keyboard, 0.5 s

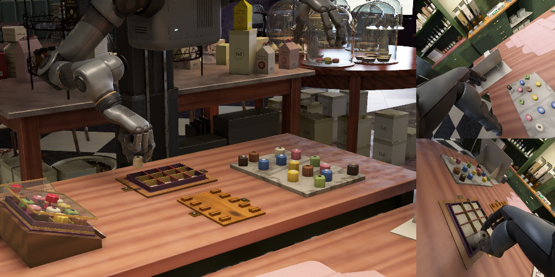R -178 443 1435, 1 100 -1, 92 -1 -40, 8, tips 17 29 123, 25 64 125, 6 44 65, -13 41 58. L 273 178 1582, 0 100 0, -72 0 70, 96, tips 17 13 122, 29 -106 123, 6 -107 125, -18 -107 121. Camera 506, 0 27 96, 100 1 0

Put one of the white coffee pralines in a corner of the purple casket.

R> a2 f23 s2 q1 x8
